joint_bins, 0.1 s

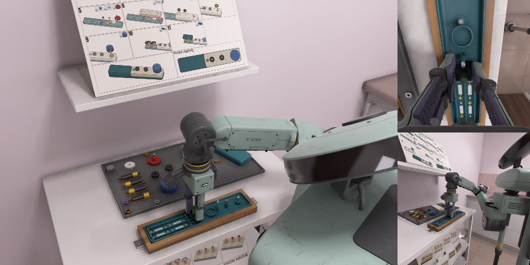R joints 80 110 -54 129 -51 102 -8, 509 -36 908, 0 0 -100, -92 38 0, 23. Torso joints 495. Base. Camera 38 475 1611, 56 -62 -55, -73 -68 1

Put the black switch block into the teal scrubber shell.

128 128 128 129 128 128 128 37 128 128 128 128
